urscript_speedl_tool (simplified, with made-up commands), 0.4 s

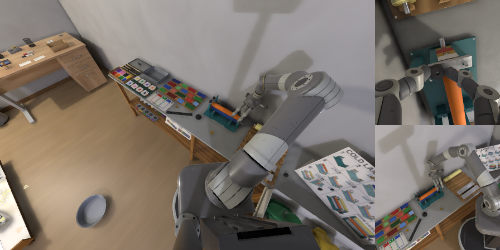R 449 768 603, -7 100 -5, -81 -8 -58, 23, tips 0 -23 176, 30 124 157, 0 23 178, -30 124 157. Base. Camera 896, 0 84 54, 100 0 0

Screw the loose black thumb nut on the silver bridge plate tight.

speedl(in_tool([0.000, 0.000, 0.000, 0.00, 0.00, 0.00]), a=5)
rq_move(250)
set_thumb([0.000, 0.047, -0.022])
set_index([0.000, -0.017, 0.015])
set_middle([0.000, -0.073, -0.034])
set_ring([0.000, -0.018, 0.014])
set_base([0.000, 0.000, 0.000])
